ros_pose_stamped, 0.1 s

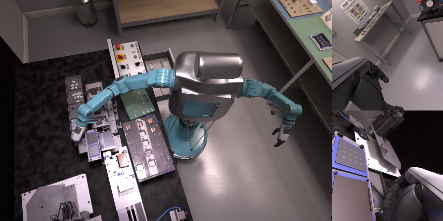R 378 -711 312, 13 -16 -98, 93 -32 17, 0, tips 18 39 106, 19 52 108, 7 45 63. L 265 465 412, 0 0 -100, -100 -1 0, 39, tips 15 -10 124, 15 -84 125, 6 -44 74. Base. Camera 763 -221 1634, -45 1 -89, -9 99 6
right_pose: {position: {x: 0.3783, y: -0.7111, z: 0.3116}, orientation: {x: 0.813, y: 0.573, z: 0.005, w: 0.104}}
right_gripper: {position: 0.0000}
right_thumb: {thumb_x: 0.0181, thumb_y: 0.0393, thumb_z: 0.1063}
right_index: {index_x: 0.0190, index_y: 0.0523, index_z: 0.1080}
right_middle: {middle_x: 0.0066, middle_y: 0.0448, middle_z: 0.0627}
left_pose: {position: {x: 0.2651, y: 0.4650, z: 0.4122}, orientation: {x: -0.710, y: 0.704, z: -0.001, w: 0.000}}
left_gripper: {position: 0.0390}
left_thumb: {thumb_x: 0.0151, thumb_y: -0.0098, thumb_z: 0.1241}
left_index: {index_x: 0.0148, index_y: -0.0840, index_z: 0.1253}
left_middle: {middle_x: 0.0061, middle_y: -0.0438, middle_z: 0.0741}
base: {forward: 0.0000, left: 0.0000, turn_left: 0.000}

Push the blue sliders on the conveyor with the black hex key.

right_pose: {position: {x: 0.3844, y: -0.7085, z: 0.3105}, orientation: {x: 0.782, y: 0.615, z: 0.014, w: 0.102}}
right_thumb: {thumb_x: 0.0172, thumb_y: 0.0464, thumb_z: 0.1034}
right_index: {index_x: 0.0220, index_y: 0.0403, index_z: 0.0980}
left_gripper: {position: 0.0392}
left_thumb: {thumb_x: 0.0144, thumb_y: -0.0093, thumb_z: 0.1241}
left_index: {index_x: 0.0149, index_y: -0.0834, index_z: 0.1253}
left_middle: {middle_x: 0.0061, middle_y: -0.0438, middle_z: 0.0742}
